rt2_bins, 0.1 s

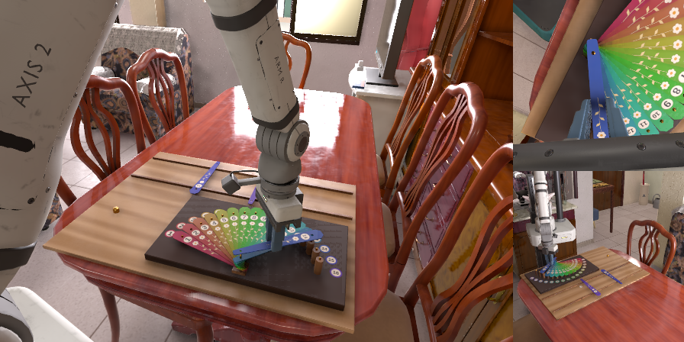R 490 -66 87, 0 0 -100, 64 76 0, 19. Base. Camera 76 -258 513, 75 43 -51, 51 -86 3

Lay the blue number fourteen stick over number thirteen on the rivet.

0 128 128 125 128 128 128 223 128 128 128
